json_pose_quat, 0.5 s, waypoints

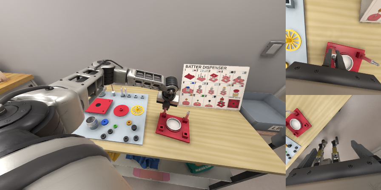R 365 -172 330, 0 0 -100, 0 -100 0, 110. L 515 201 97, 24 9 -97, 35 -94 0, 12. Base. Head 39 39. Camera 107 54 532, 60 49 -63, 63 -78 0
{"right": {"position": [0.365, -0.172, 0.330], "rotation": [0.001, -1.000, 0.000, 0.000], "gripper": 0.110}, "left": {"position": [0.515, 0.201, 0.097], "rotation": [0.023, -0.976, -0.177, -0.128], "gripper": 0.012}, "base": [0.000, 0.000, 0.000], "head": [0.678, 0.682]}

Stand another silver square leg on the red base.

{"left": {"position": [0.515, 0.201, 0.076], "rotation": [0.023, -0.976, -0.173, -0.128], "gripper": 0.000}}
